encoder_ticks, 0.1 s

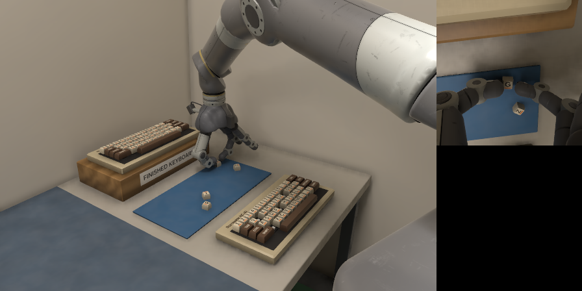R joints 0 68 -20 55 -1 69 44, 781 -133 18, 1 -6 -100, 18 -98 6, 15, tips 0 -20 158, 30 122 160, 0 18 160, -30 122 159. Torso joints 812. Camera -16 405 497, 76 -51 -41, -56 -83 0
2047,2824,1816,2669,2040,2831,2543,15,0,-20,158,30,122,160,0,18,160,-30,122,159,812

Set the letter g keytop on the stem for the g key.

2046,2824,1816,2670,2041,2830,2544,9,0,-15,158,30,125,156,0,13,160,-30,124,157,812
